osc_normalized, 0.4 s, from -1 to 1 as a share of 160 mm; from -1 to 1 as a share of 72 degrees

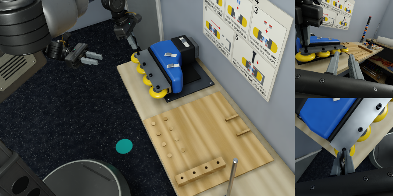R 564 -118 865, 6 -25 -97, -97 -22 0, 5. L 409 -38 882, 13 -99 0, -99 -13 0, 24. Camera -185 -747 1605, 52 43 -74, 51 -85 -13

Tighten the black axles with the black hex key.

[0.006, -0.001, 0.000, 0.000, 0.000, -0.222, 0.99, 0.000, 0.000, 0.000, 0.000, 0.000, 0.000, 0.56]
